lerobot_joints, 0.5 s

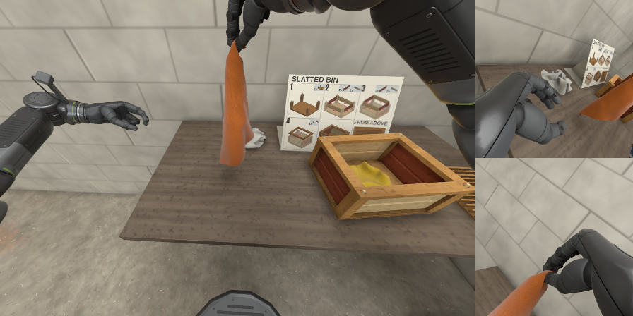R joints 115 26 -61 102 59 -69 47, 540 28 415, 51 33 -80, 66 44 61, 0, tips 16 36 126, 23 49 125, 9 51 127, -10 43 56, -22 41 51. L joints 86 57 -61 53 143 -82 -2, 576 339 197, -32 -86 -39, -94 35 0, 27, tips 15 -26 125, 24 -68 125, 6 -68 125, -10 -40 66, -21 -39 60. Torso joints 184. Base. Head 3 35. Camera 162 6 469, 71 4 -70, 5 -100 -1
{"right_j1.pos": 115.1, "right_j2.pos": 26.2, "right_j3.pos": -60.9, "right_j4.pos": 102.0, "right_j5.pos": 59.2, "right_j6.pos": -68.6, "right_j7.pos": 47.1, "right_grip.pos": 0, "right_thumb_x.pos": 15.9, "right_thumb_y.pos": 36.0, "right_thumb_z.pos": 125.6, "right_index_x.pos": 23.4, "right_index_y.pos": 49.0, "right_index_z.pos": 125.2, "right_middle_x.pos": 8.8, "right_middle_y.pos": 51.0, "right_middle_z.pos": 127.4, "right_ring_x.pos": -10.1, "right_ring_y.pos": 42.7, "right_ring_z.pos": 55.7, "right_little_x.pos": -21.8, "right_little_y.pos": 41.5, "right_little_z.pos": 51.0, "left_j1.pos": 85.7, "left_j2.pos": 57.2, "left_j3.pos": -61.2, "left_j4.pos": 52.9, "left_j5.pos": 143.4, "left_j6.pos": -82.0, "left_j7.pos": -1.7, "left_grip.pos": 28, "left_thumb_x.pos": 15.2, "left_thumb_y.pos": -26.1, "left_thumb_z.pos": 124.6, "left_index_x.pos": 23.6, "left_index_y.pos": -67.9, "left_index_z.pos": 125.4, "left_middle_x.pos": 6.4, "left_middle_y.pos": -67.8, "left_middle_z.pos": 125.4, "left_ring_x.pos": -9.6, "left_ring_y.pos": -40.1, "left_ring_z.pos": 66.0, "left_little_x.pos": -21.4, "left_little_y.pos": -39.2, "left_little_z.pos": 59.6, "t1.pos": 184.1, "forward.pos": 0.0, "left.pos": 0.0, "turn_left.pos": 0.0, "pan.pos": 2.9, "tilt.pos": 35.4}

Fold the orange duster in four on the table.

{"right_j1.pos": 109.5, "right_j2.pos": 29.5, "right_j3.pos": -55.6, "right_j4.pos": 98.3, "right_j5.pos": 77.1, "right_j6.pos": -58.2, "right_j7.pos": 24.9, "right_grip.pos": 0, "right_thumb_x.pos": 17.5, "right_thumb_y.pos": 62.2, "right_thumb_z.pos": 115.8, "right_index_x.pos": 20.3, "right_index_y.pos": 38.5, "right_index_z.pos": 120.3, "right_middle_x.pos": 4.7, "right_middle_y.pos": 37.2, "right_middle_z.pos": 119.5, "right_ring_x.pos": -10.6, "right_ring_y.pos": 42.3, "right_ring_z.pos": 55.9, "right_little_x.pos": -21.1, "right_little_y.pos": 40.6, "right_little_z.pos": 51.7, "left_j1.pos": 84.8, "left_j2.pos": 55.3, "left_j3.pos": -60.6, "left_j4.pos": 53.0, "left_j5.pos": 143.7, "left_j6.pos": -82.5, "left_j7.pos": -2.0, "left_grip.pos": 28, "left_thumb_x.pos": 15.3, "left_thumb_y.pos": -25.9, "left_thumb_z.pos": 124.6, "left_index_x.pos": 23.7, "left_index_y.pos": -67.7, "left_index_z.pos": 126.1, "left_middle_x.pos": 6.4, "left_middle_y.pos": -68.1, "left_middle_z.pos": 125.7, "left_ring_x.pos": -9.7, "left_ring_y.pos": -40.9, "left_ring_z.pos": 66.1, "left_little_x.pos": -21.0, "left_little_y.pos": -39.4, "left_little_z.pos": 60.1, "t1.pos": 184.6, "forward.pos": 0.0, "left.pos": 0.0, "turn_left.pos": 0.0, "pan.pos": 3.0, "tilt.pos": 35.4}
